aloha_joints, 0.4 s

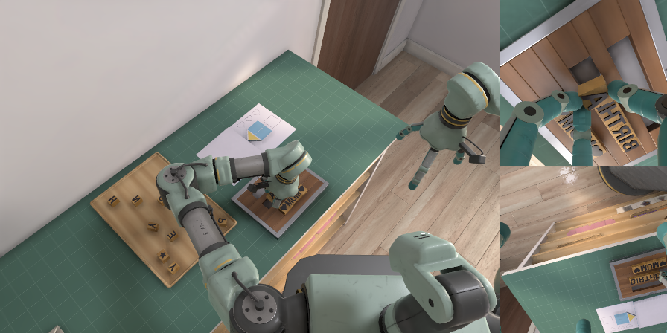R joints 111 40 -82 110 -115 131 116, 423 -181 307, 0 0 -100, 0 100 0, 142, tips 0 -82 147, 71 41 147, -71 41 147. L joints 76 35 -84 116 -148 120 86, 449 153 55, 8 9 -99, 67 74 12, 19, tips 0 34 147, 8 -5 147, -7 -6 147. Torso joints 380. Base. Camera -81 235 1046, 54 0 -84, 1 -100 1
[1.326, 0.610, -1.461, 2.026, -2.584, 2.102, 1.506, 0.13, 0.000, 0.034, 0.147, 0.008, -0.005, 0.147, -0.007, -0.006, 0.147, 1.939, 0.700, -1.432, 1.919, -2.001, 2.288, 2.029, 1.00, 0.000, -0.082, 0.147, 0.071, 0.041, 0.147, -0.071, 0.041, 0.147, 0.380, 0.000, 0.000, 0.000]

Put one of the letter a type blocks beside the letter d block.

[1.322, 0.603, -1.515, 2.024, -2.603, 2.047, 1.616, 0.03, 0.000, 0.025, 0.145, 0.005, -0.001, 0.144, -0.003, 0.001, 0.144, 1.940, 0.700, -1.432, 1.918, -2.000, 2.289, 2.028, 1.00, 0.000, -0.082, 0.147, 0.071, 0.041, 0.147, -0.071, 0.041, 0.147, 0.380, 0.000, 0.000, 0.000]
